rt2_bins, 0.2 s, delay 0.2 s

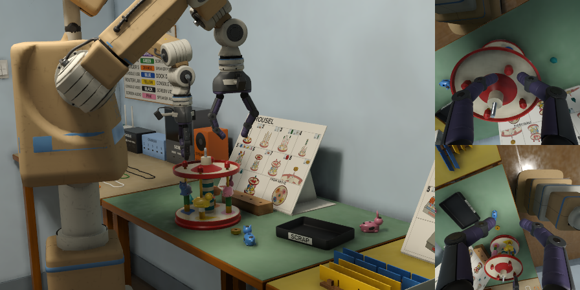R 370 -108 1111, 0 0 -100, -100 4 0, 37, tips 0 -27 145, 0 27 146. L 333 294 987, 1 0 -100, 5 100 0, 30, tips 0 23 146, 0 -23 146. Base. Camera -39 -1503 1356, 25 95 -18, 96 -26 -3

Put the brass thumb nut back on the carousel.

0 128 128 128 128 128 128 179 128 128 128 128 128 128 145 97 135 128 128 179 195 128 128 128 128 128 128 128 128 128
